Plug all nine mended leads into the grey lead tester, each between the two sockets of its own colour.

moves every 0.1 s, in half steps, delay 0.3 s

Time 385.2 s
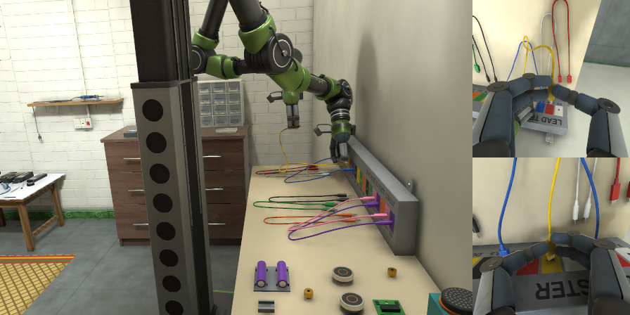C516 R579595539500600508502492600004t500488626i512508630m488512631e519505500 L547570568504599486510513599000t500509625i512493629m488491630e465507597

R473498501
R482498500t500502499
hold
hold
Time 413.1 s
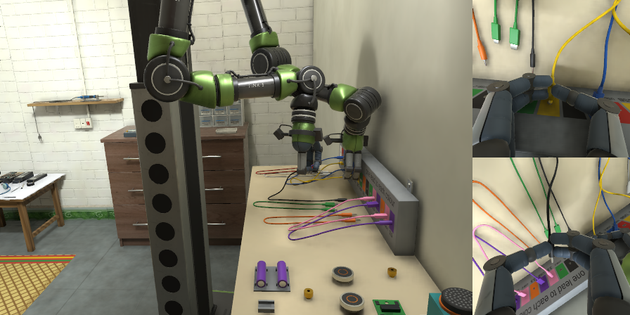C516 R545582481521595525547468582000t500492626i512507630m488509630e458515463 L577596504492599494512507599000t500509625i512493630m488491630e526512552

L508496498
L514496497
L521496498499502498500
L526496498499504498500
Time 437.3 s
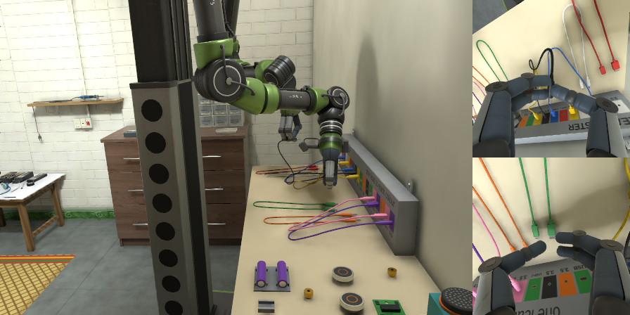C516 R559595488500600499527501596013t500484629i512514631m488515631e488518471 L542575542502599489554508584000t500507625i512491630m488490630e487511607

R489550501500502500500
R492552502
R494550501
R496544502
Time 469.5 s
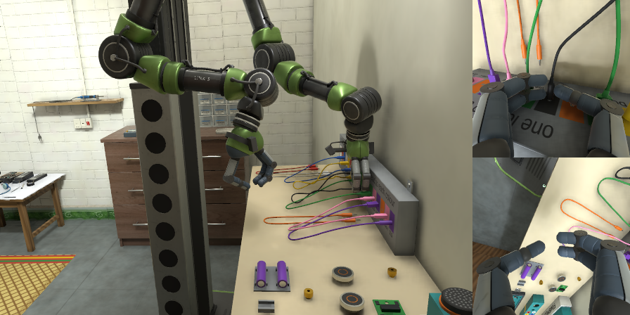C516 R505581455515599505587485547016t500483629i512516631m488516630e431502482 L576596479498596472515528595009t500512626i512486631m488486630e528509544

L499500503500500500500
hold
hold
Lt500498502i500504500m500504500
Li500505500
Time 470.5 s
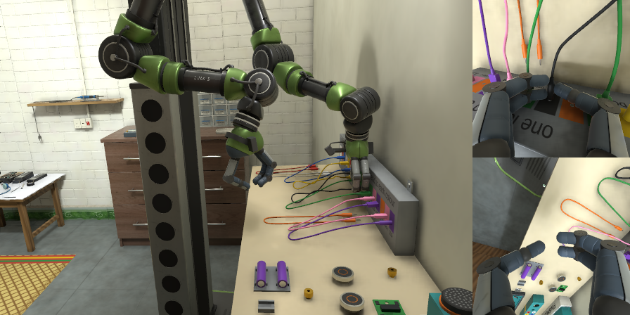C516 R505581455515599505587485547016t500483629i512516631m488516630e431502482 L576596479498596471515529594006t500512630i512489631m488488631e527510545

Lt500479484i500514490m500516490
Li500514490m500516490
Lt500482486i500515490
hold
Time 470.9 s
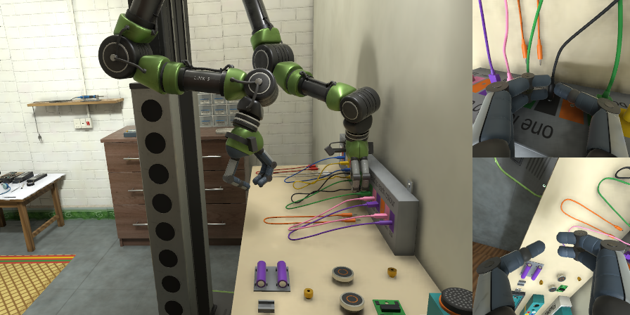C516 R505581454515599505587485547016t500483629i512516631m488516630e431502482 L576596479498596471515529595003t500511629i512491631m488489631e527510545

L503498501m500517489
L506498499i500515490
L511498499500498500500t500484488i500516489m500518488
L517498498t500483488i500517489
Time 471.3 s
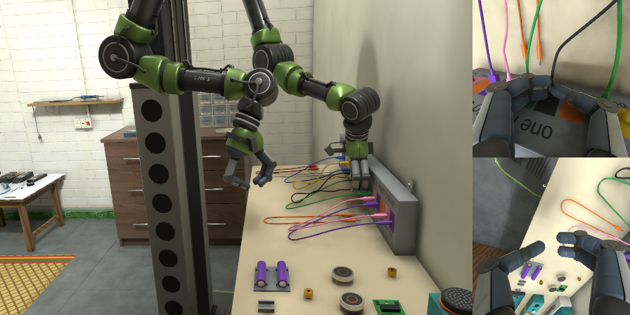C516 R505581455515599505587485547016t500483629i512516631m488516630e431502482 L576597479498596471515529595000t500508626i512492630m488489631e527510545

L520498496
L525500496499498498500
L528502494
L530502493
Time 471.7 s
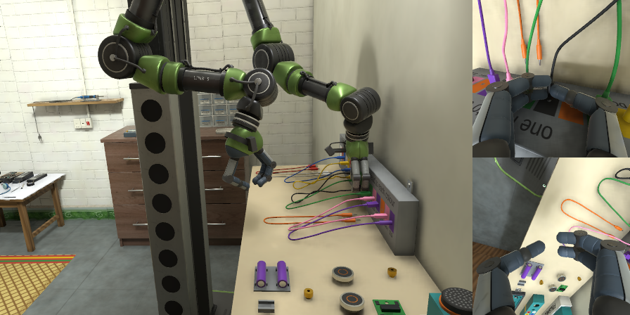C516 R505581455515599505587484547016t500483629i512516631m488516630e431502482 L576597479498596471514529595000t500507625i512491630m488489631e528509544

L531500495
L531498495
L529496496
L530494498
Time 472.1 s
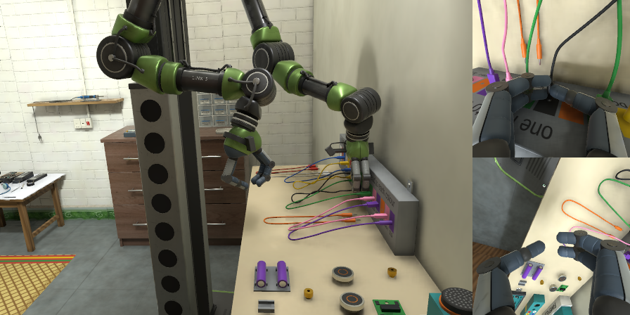C516 R504581455515599505587484547016t500483629i512516631m488516630e431502482 L577597479498596471514529595000t500506625i512491630m488489631e529509544

hold
hold
L524496499
L515500499
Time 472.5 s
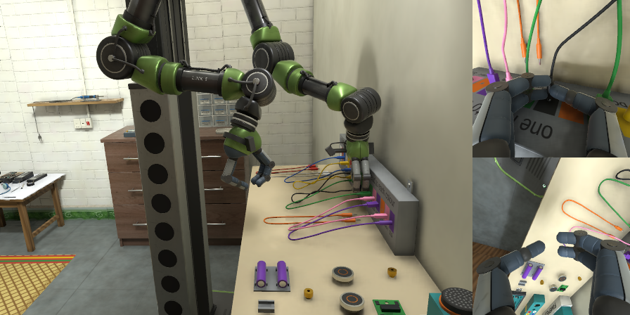C516 R504581455515599505587484547016t500483629i512516631m488516630e431502482 L577597479498596471514529595000t500506625i512491630m488489631e529509544

hold
L514500497
hold
hold
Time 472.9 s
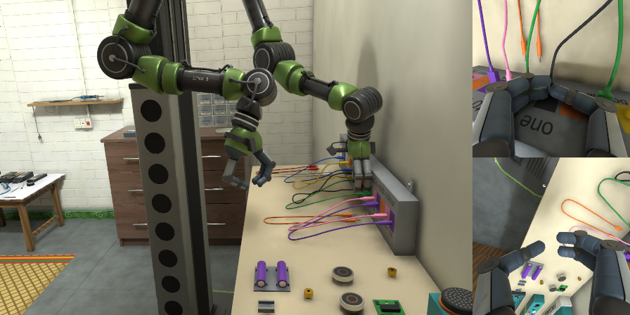C516 R504581455515599505587484547016t500483629i512516631m488516630e431502482 L578596479499596471514529595000t500506625i512491630m488489631e529509544

Ri500501500 Lt500485489i500515490m500517488
Lt500494496i500508495m500509493
Lt500505503i500498499m500500498
Lt500509504i500495500m500497499
Lt500510505i500494501m500497499
Lt500508504m500497499
L506498499t500504502m500497500
L500496500i500500501
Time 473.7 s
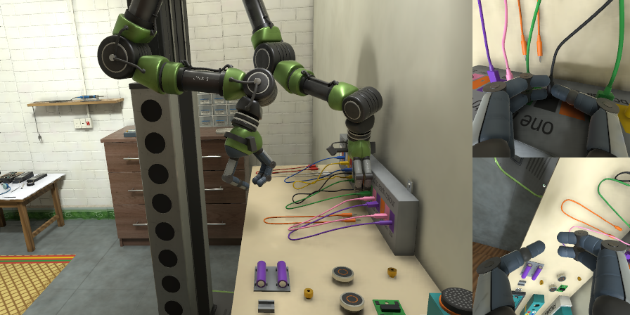C516 R505581455515599505587484547017t500483629i512517631m488516630e431502482 L578596478499596471514529595005t500510627i512489629m488488631e529509544

L494492501i500501500m500496501
L492486502
L492478502t500499500m500497501
L490470503
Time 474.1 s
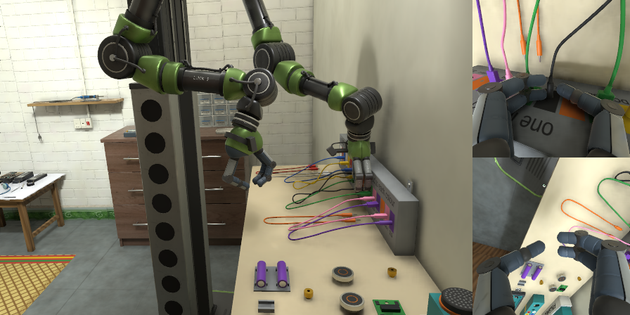C516 R505581455515599505587484547017t500483629i512517631m488516630e431502482 L578596478500596471515529595014t500517630i512485631m488487630e528509544

R497502504500504500500 L485466510t500498499m500500501
R497506508501510497500 L481464524502502499500m500502500
R499512514503520496500 L478464548504506498500
R500516521503528494500 L475464577505510497500
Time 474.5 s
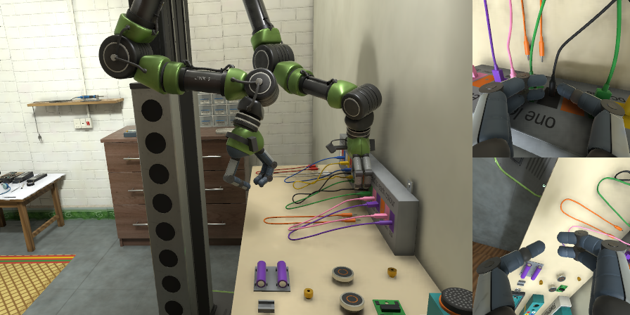C516 R505581454515599505587485547017t500483629i512517631m488516630e431502482 L577594478499596471514529595015t500517630i512486631m488483631e527510545

R502520529503536494500 L473468607507512496500
R503520532503542494500 L471472633510514497500
R505520536503546494500 L469476652510516497500
R508520537503548494500 L471476663512514496500
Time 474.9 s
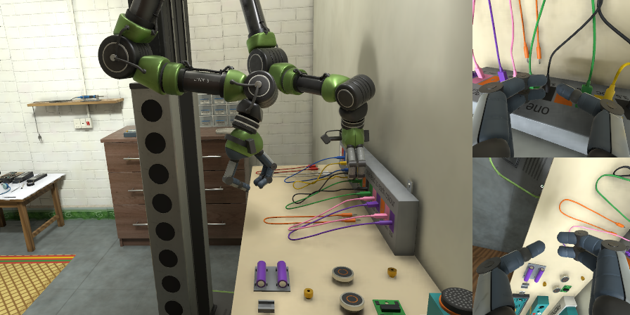C516 R505582456517598504590483539017t500483629i512517631m488516630e431502482 L574588484499596472516528595013t500516629i512486631m488485631e523513552

R511520537503550496500 L471476667512514496500
R513516538503552501500 L471474667514512497500
R515516537503552505500 L471472667515510499500
R515516537504552507500 L468470666517508498500
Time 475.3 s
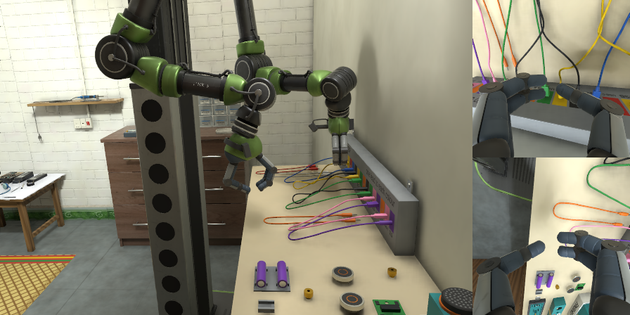C516 R506586461521598501596479517017t500483629i512517631m488516630e430502478 L570584506499597477524523594013t500515629i512486631m488485631e512518569

R517518532506550511500 L468470666517508498500
R514522527506548515500 L467470664519506497500
R515522519507546517500 L468470657517506498500
R514520513508542519500 L470470645517504498500
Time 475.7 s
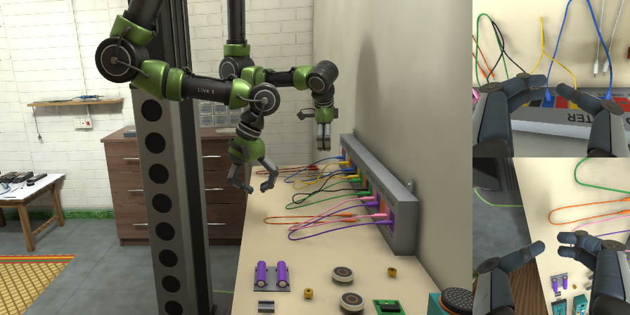C516 R509589467519598496597481486017t500483629i512517631m488516630e434505471 L564579535499599485530515594013t500515629i512486631m488485631e494517586

R514516509509536518500 L474474627515504499500
R512512505508528516500 L479478606513504500500
R508510503507522514500 L484484585511504499500
R507508501507516512500 L488488563508502498500
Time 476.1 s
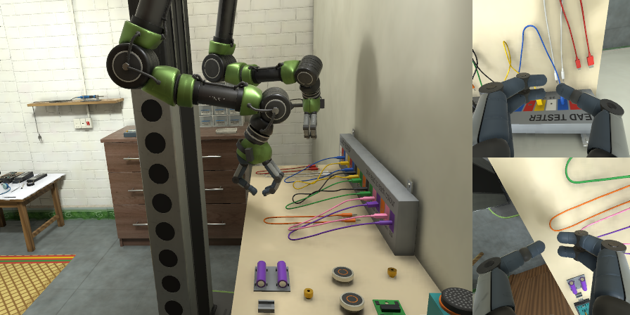C516 R510592470510599496593489464017t500483629i512517631m488516630e439508471 L560575557499600492533507594013t500515629i512486631m488485631e482514591

R504506500 L491492543
R502504499503506505500
hold
R500502500
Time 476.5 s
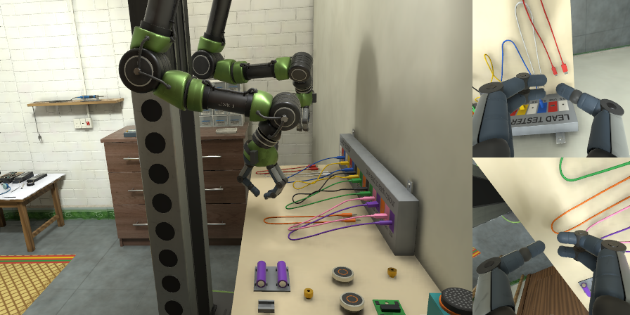C516 R512594471501600499587499451017t500483629i512517631m488516630e446511473 L557572573500600499535501594013t500515629i512486631m488485631e471511590

hold
hold
hold
hold
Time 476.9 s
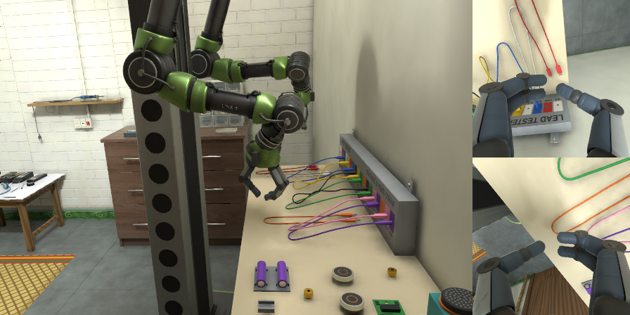C516 R512594471499600500586501449017t500483629i512517631m488516630e447511474 L556572575500600499535500594013t500515629i512486631m488485631e470510590

hold
hold
R501500497
L502500499
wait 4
R498508501
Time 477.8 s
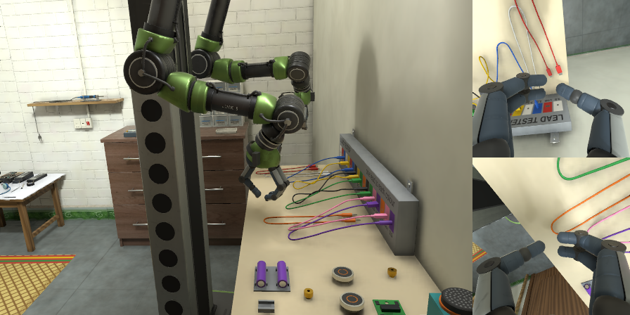C516 R512594471499600500586500449017t500483629i512517631m488516630e447511474 L557572575500600499535500594013t500515629i512486631m488485631e470510590

R498520501
R497534499
R499544498
R499552498
R499556498
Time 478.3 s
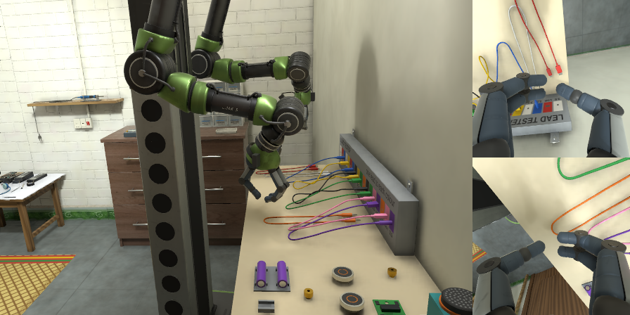C516 R512596471499600500586501449017t500483629i512517631m488516630e447511474 L557572575500600499535500594013t500515629i512486631m488485631e470510590

R500554500
R500548500
R500538500
R498528501
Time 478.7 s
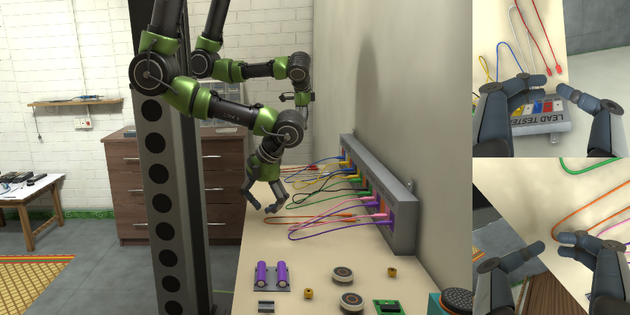C516 R512605470499600500586501449017t500483629i512517631m488516630e451513473 L557572575500600499535500594013t500515629i512486631m488485631e470510590

R500516500499500498500
Rm500501501
Rt500499501
L499500498
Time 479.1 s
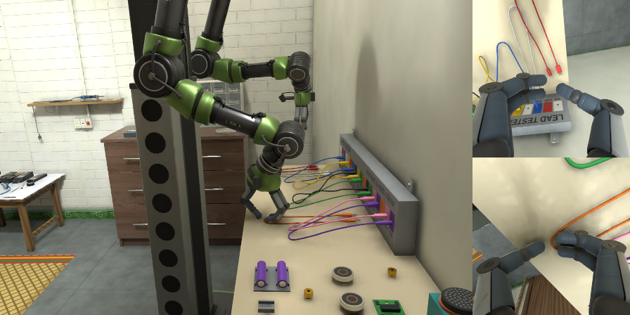C516 R512610470499600500586500449016t500483629i512517631m488516630e453513473 L557572575500600499535500594013t500515629i512486631m488485631e470510590

Rm500501502
hold
Rt500503501i500496500m500498502
Rt500504501i500495500m500497501
Ri500495500m500499501
Rt500504501i500495500m500501501
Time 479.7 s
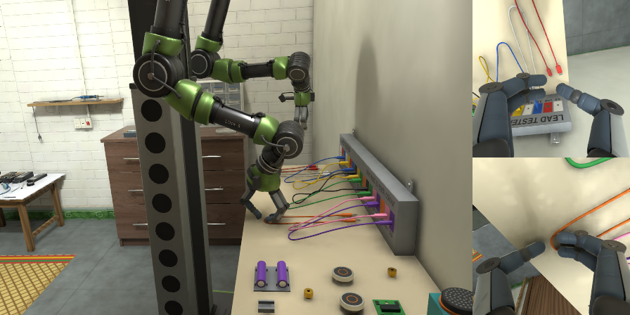C516 R512610470500600499586500449016t500483629i512517631m488516629e452513473 L556572575500600499535500594013t500515629i512486631m488485631e470510590

Rt500504501i500495500m500502501
Rt500504501i500495500
Rt500504501i500495500
Rt500504501i500495500
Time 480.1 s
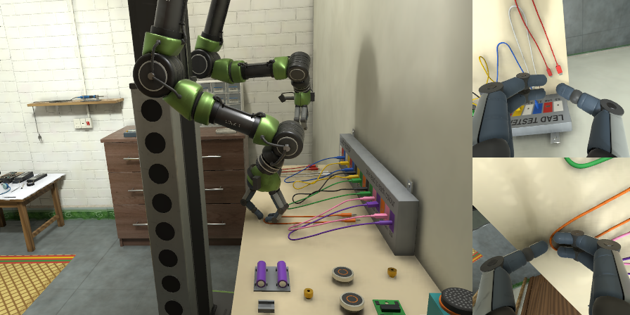C516 R512610470500600499586500449008t500488629i512511631m488516629e452513473 L556572575500600499535500594013t500515629i512486631m488485631e470510590

Rt500504501i500495500
Rt500504501i500495500m500501502
Rt500504501i500495500
Rt500504500
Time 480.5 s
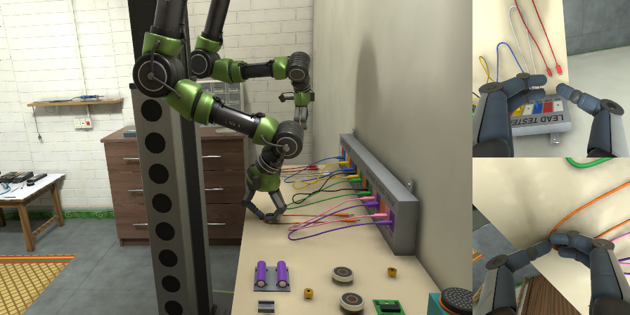C516 R512610470500600499586500449002t500492629i512506631m488517629e452513473 L556572575500600499535500594013t500515629i512486631m488485631e470510590

Rt500502499i500497498m500499500
Rt500507495i500493495m500495498
Rt500511492i500489493m500491497
Rt500512491i500488493m500490497
